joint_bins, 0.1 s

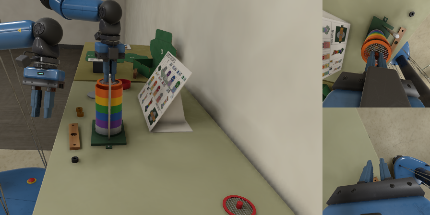R joints 11 1 101 -20 -97 -105, 434 -361 185, 0 -34 -94, -100 -1 0, 22. L joints -33 39 54 0 -93 -27, 561 -102 226, 0 0 -100, -86 -50 0, 12. Torso joints 825. Base. Camera 772 -1018 513, -1 92 -38, 99 5 9

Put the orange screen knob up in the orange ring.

128 128 128 128 128 128 60 128 128 125 128 131 128 1 128 128 128 128
